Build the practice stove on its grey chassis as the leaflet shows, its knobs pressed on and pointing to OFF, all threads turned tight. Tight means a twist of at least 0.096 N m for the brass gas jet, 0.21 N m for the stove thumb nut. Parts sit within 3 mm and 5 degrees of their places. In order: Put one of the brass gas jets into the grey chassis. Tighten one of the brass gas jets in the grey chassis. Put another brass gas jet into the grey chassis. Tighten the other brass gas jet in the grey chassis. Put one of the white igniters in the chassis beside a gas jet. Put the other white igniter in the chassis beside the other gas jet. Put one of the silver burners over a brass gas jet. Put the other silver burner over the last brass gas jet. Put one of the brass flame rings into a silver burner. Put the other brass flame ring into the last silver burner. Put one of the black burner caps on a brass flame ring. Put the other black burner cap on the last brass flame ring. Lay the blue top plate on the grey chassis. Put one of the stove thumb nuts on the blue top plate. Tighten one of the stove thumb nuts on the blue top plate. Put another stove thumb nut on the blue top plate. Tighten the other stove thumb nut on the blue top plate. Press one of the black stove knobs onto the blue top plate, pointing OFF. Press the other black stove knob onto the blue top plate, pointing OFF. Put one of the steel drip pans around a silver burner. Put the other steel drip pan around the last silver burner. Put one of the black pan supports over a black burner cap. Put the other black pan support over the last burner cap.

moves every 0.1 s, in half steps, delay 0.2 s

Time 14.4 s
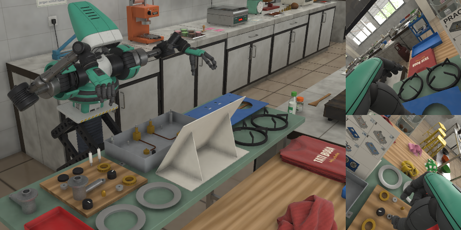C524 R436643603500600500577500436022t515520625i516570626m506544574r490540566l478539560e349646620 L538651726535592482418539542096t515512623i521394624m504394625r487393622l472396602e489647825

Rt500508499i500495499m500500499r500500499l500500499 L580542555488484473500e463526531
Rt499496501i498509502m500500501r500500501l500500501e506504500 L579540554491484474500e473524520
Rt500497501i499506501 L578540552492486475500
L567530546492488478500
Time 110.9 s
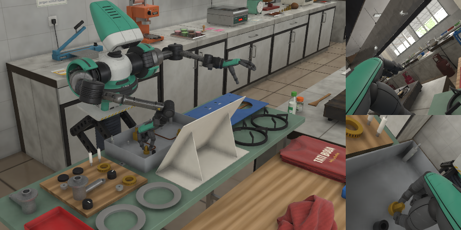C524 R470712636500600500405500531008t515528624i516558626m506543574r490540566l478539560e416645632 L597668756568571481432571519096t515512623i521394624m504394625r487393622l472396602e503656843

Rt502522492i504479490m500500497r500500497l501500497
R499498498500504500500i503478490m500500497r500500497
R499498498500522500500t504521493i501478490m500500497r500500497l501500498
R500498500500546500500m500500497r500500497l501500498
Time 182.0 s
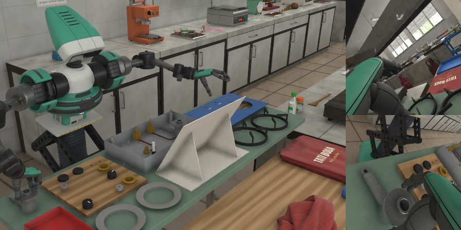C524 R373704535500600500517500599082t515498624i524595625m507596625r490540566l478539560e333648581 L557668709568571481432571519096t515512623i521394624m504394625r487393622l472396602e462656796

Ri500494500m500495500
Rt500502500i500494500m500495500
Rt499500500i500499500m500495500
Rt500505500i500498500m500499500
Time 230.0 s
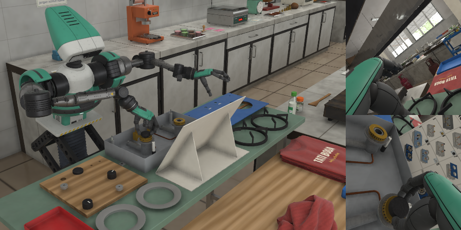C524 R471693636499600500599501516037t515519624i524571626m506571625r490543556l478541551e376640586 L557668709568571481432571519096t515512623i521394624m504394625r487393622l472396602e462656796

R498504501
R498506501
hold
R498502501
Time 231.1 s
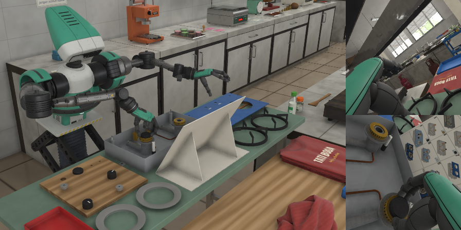C524 R471695636499600500599501516039t514518624i524572626m506572625r490543556l478541551e376640586 L557668709568571481432571519096t515512623i521394624m504394625r487393622l472396602e462656796

Rt500497500i500503500m500503500
Rt500493500i500509500m500510501r500499504l500499503
Rt501494500i500509500m500513501r500499503
Rm500510501r500498506l501498506
Rm500502500r500499504l500499504
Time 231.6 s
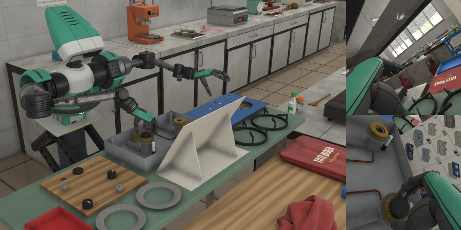C524 R471695636499600500599501516048t514514624i524577626m506576624r490542557l478541551e376640586 L557668709568571481432571519096t515512623i521394624m504394625r487393622l472396602e462656796

Rm500498500l500500502
Rr500500502l500500502
Rr500500502l501499503
Rr500500502
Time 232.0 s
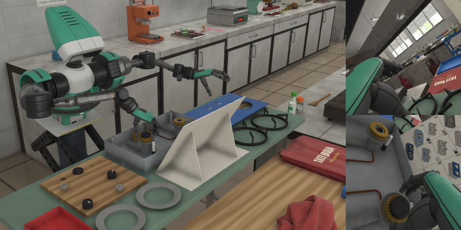C524 R471695636499600500599501516059t515510624i524583626m506584625r490541562l478540557e376641586 L557668709568571481432571519096t515512623i521394624m504394625r487393622l472396602e462656796

Rt500501500r500500502l501500501
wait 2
R500486500
R500470500
R499460498
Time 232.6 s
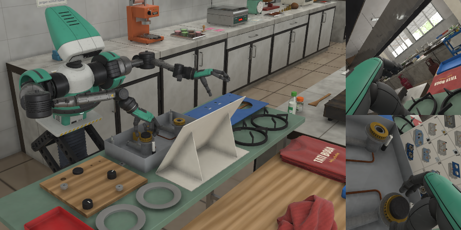C524 R471695636499600500599501516058t515510624i524583626m506583625r490541565l479539559e376641586 L557668709568571481432571519096t515512623i521394624m504394625r487393622l472396602e462656796

R490460495500498500500
R469468482500494500500e464490489
R445476466500490500500e436492481
R425492451500488500500
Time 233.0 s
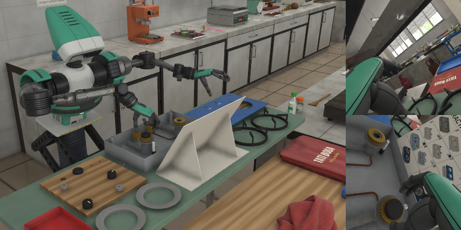C524 R470688636499600500599501517058t515510624i524583626m506583625r490541565l479539559e375638586 L557668709568571481432571519096t515512623i521394624m504394625r487393622l472396602e462656796

R412510446500488500500
R408522444501488502500
R408528444501486502500
R410532443501486502500
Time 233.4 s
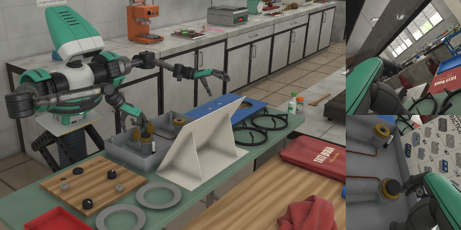C524 R456686627500600499597500524058t515510624i524583626m506583625r490541565l479539559e358640581 L557668709568571481432571519096t515512623i521394624m504394625r487393622l472396602e462656796

R410534443500486500500
R408534444500488500500
R409532446500488503500
R411532444500486503500
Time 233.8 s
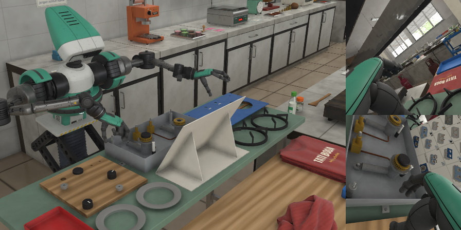C524 R439691617500600500595500533058t515510624i524583626m506583625r490541565l479539559e334647581 L557668709568571481432571519096t515512623i521394624m504394625r487393622l472396602e462656796

R411532444501486502500
R412532446501488502500
R419530451498488501500
R435524461498490501500
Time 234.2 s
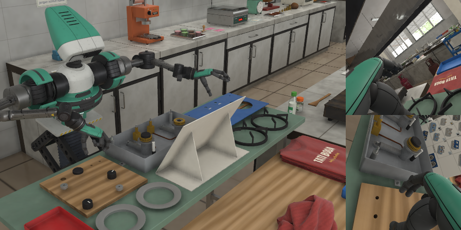C524 R418699604500600500591499542058t515510624i524583626m506583625r490541565l479539559e314652588 L557668709568571481432571519096t515512623i521394624m504394625r487393622l472396602e462656796

R453516472501492502500
R476508484
R492504494
R499500498498500501500
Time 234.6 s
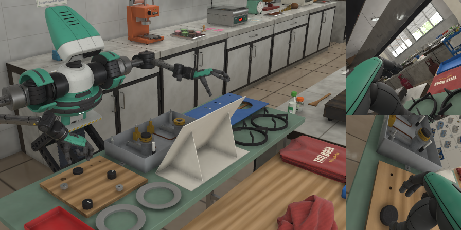C524 R405704596501600500588500548058t515510624i524583626m506583625r490541565l479539559e302653595 L556668709568571481432571519096t515512623i521394624m504394625r487393622l472396602e462656796

hold
hold
R502518499
R503536497
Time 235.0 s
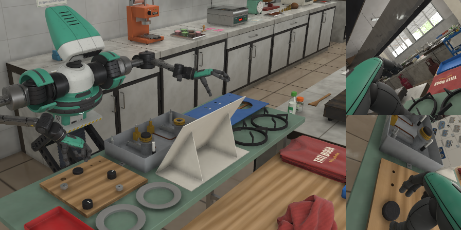C524 R403705594500600500587500549058t515510624i524583626m506583625r490541565l479539559e302653595 L557668709568571481432571519096t515512623i521394624m504394625r487393622l472396602e462656796

R502540496
R502532499
R500528500
R500526500
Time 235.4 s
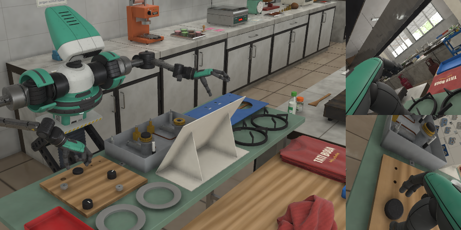C524 R403710594500600500587500549058t515510624i524583626m506583625r490541565l479539559e303653595 L557668709568571481432571519096t515512623i521394624m504394625r487393622l472396602e462656796

R500516500
hold
Ri499501500
hold
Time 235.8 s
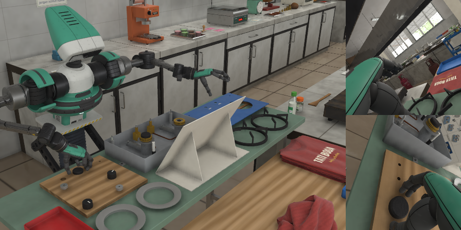C524 R404715594500600500587500549057t515510624i524583626m506583625r490541565l479539559e303653594 L556668709568571481432571519096t515512623i521394624m504394625r487393622l472396602e462656796

Rt500503500i500498500m500498500
Rt500505500i500495500m500495500
hold
Rt500505500m500495500
Rt500505500i500495500m500495500
Rm500495500
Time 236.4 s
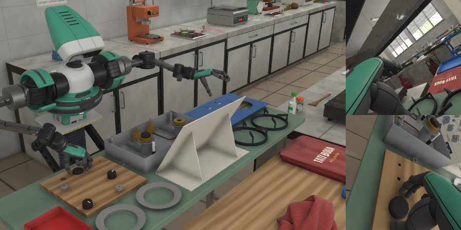C524 R404715594500600500587500549054t515512624i524582626m506580625r490541565l479539559e303653594 L557668709568571481432571519096t515512623i521394624m504394625r487393622l472396602e462656796

Rt500504500i500495500m500495500
Rt500505500i500494500m500495500
Rm500495500
Rt500505500i499494500m500498500
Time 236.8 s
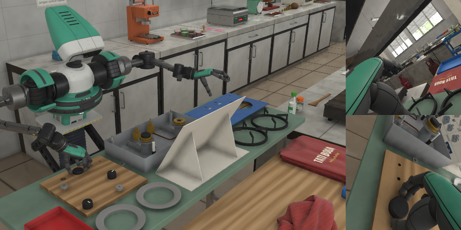C524 R404715594500600500587500549046t515515625i524579626m506573625r490541565l479539559e303653594 L557668709568571481432571519096t515512623i521394624m504394625r487393622l472396602e462656796

Rt500501500i499493500m500501500
hold
Ri500492500
Ri500492499
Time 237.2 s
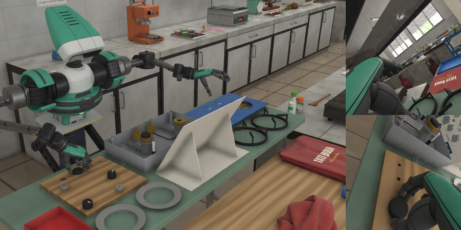C524 R404715594500600500587500549042t515516625i524576626m506571626r490541565l479539559e303653594 L557668709568571481432571519096t515512623i521394624m504394625r487393622l472396602e462656796

Ri500491499
Ri499491499
Rt500506499i499495499m500498499
Rt501512498i499494498m500495498r500500498l500501498
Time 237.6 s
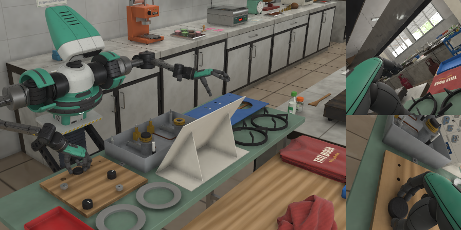C524 R404715594501600500587499549041t515516625i524572626m506572625r490541565l479539559e303653594 L557668709568571481432571519096t515512623i521394624m504394625r487393622l472396602e462656796

Rt501516497i499492498m500494498r500500497l501500497
Ri499491498r500500497l501500497
Rm500494499r500500497l501500498
Rt501513498r500500497l500500498
Rl500500498
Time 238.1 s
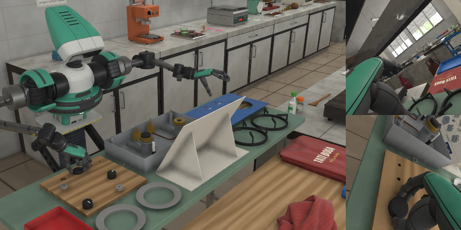C524 R404715594501600500587499549037t515519624i524571626m506571625r490541563l479539557e303653594 L557668709568571481432571519096t515512623i521394624m504394625r487393622l472396602e462656796

Rr500500497l500500498
hold
Rr500501497l500501498
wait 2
R499490498r499501499l500501499
R499474498
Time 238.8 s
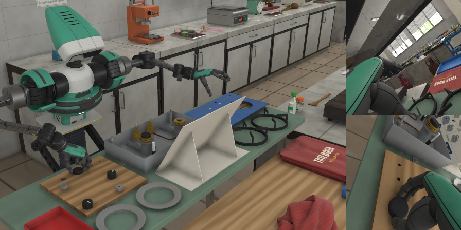C524 R404715594501600500587499549037t515518624i524571626m506571625r490541557l479540552e303653594 L557668709568571481432571519096t515512623i521394624m504394625r487393622l472396602e462656796

R505454503
R514442514r500501499l500501499
R536436530
R556436544
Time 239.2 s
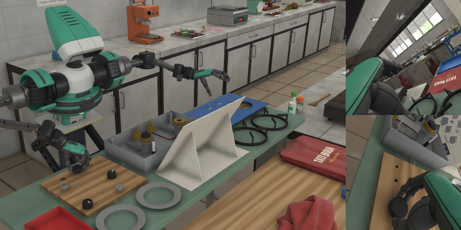C524 R404710594500600500587500549037t515518624i524571626m506570625r490542556l478541551e303653595 L557668709568571481432571519096t515512623i521394624m504394625r487393622l472396602e462656796

R572446557
R578456565
R582464569
R585470569e595482464
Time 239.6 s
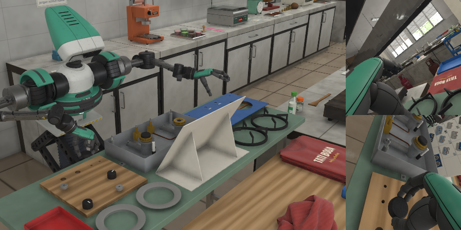C524 R414698602500600500587500549037t515518624i524571626m506570625r490543556l478542551e311652589 L557668709568571481432571519096t515512623i521394624m504394625r487393622l472396602e462656796

R585476569
R585480569
R585484569
R585484569
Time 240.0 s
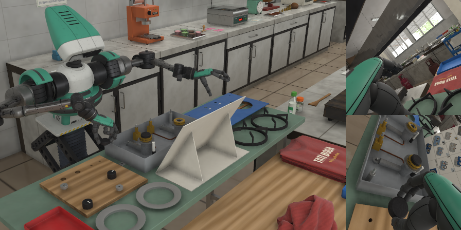C524 R432691617499600500587501549037t515518624i524571626m506570625r490543556l478542551e332649581 L557667709568571481432571519096t515512623i521394624m504394625r487393622l472396602e462656796

R585486569e609480505
R586486571e609476515
R586484571e606478523
R585484569e604482533
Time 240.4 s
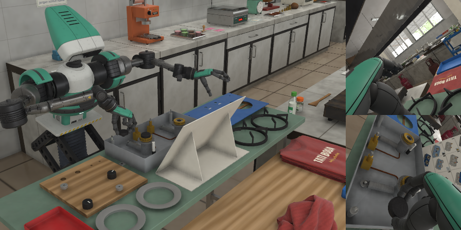C524 R450688631499600500587501549037t515518624i524571626m506570625r490543556l478542551e355646580 L557668709568571481432571519096t515512623i521394624m504394625r487393622l472396602e462656796

R585486569e599486539
R585486569e595486548
R585486569e591488554
R587486568e586490561
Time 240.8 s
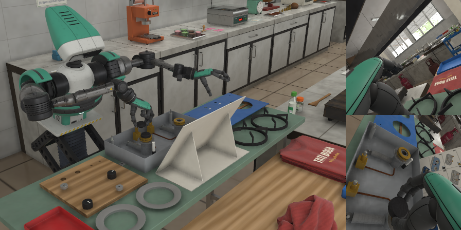C524 R468685646499600500587501549037t515518624i524571626m506570625r490543556l478542551e378642587 L557668709568571481432571519096t515512623i521394624m504394625r487393622l472396602e462656796

R587486568e581494568
R587488568e577496576
R587492568e575498586
R585498567e565504589
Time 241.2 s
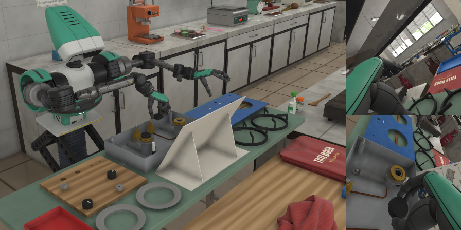C524 R484682660499600500587501549037t515518624i524571626m506570625r490543556l478542551e397640600 L557668709568571481432571519096t515512623i521394624m504394625r487393622l472396602e462656796

R577512560t502514498m500494498e555512587
R565528549e546522579
R540540529e529526549
R519540510e510520518
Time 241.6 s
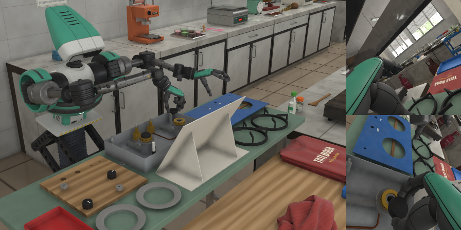C524 R503682676499600500587501549037t515518624i524571626m506570625r490543556l478542551e412640619 L557668709568571481432571519096t515512623i521394624m504394625r487393622l472396602e462656796

R505526496
hold
hold
hold
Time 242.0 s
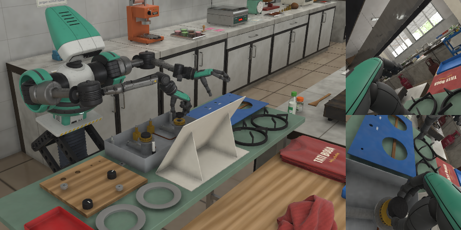C524 R509689680499600500587501549037t515518624i524571626m506570625r490543556l478542551e416645626 L557668709568571481432571519096t515512623i521394624m504394625r487393622l472396602e462656796

R500506497
R500512494
hold
R500502497
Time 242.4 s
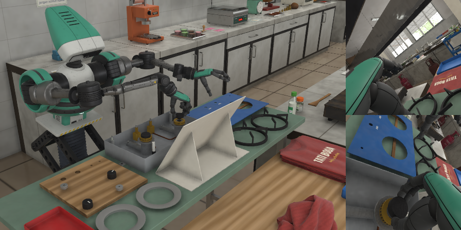C524 R509690680500600500587500549037t515518624i524571626m506570625r490543556l478542551e415645625 L557668709568571481432571519096t515512623i521394624m504394625r487393622l472396602e462656796

hold
hold
R497502500
R497506500
R500506500
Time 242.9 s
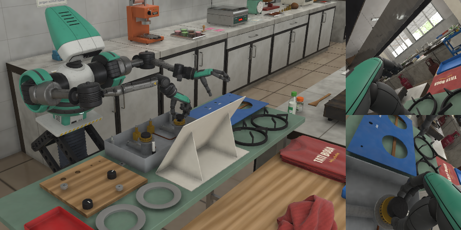C524 R509691679500600500587500549037t515518624i524571626m506570625r490543556l478542551e415646625 L557668709568571481432571519096t515512623i521394624m504394625r487393622l472396602e462656796

R501504502
R498502501
R496502501
R499504498
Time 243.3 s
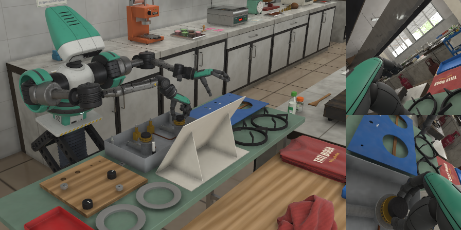C524 R509693679500600500587500549037t515518624i524571626m506570625r490543556l478542551e415646625 L557668709568571481432571519096t515512623i521394624m504394625r487393622l472396602e462656796

R502504499
R502502499
R498502501
R498504501
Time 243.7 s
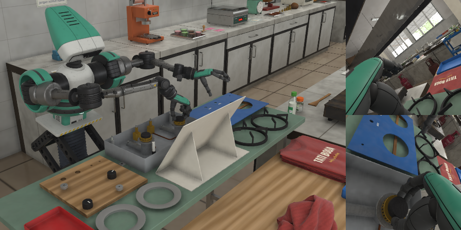C524 R509694679500600500587500549037t515518624i524571626m506570625r490543556l478542551e415647624 L557668709568571481432571519096t515512623i521394624m504394625r487393622l472396602e462656796

R497506500
hold
R500502500
hold
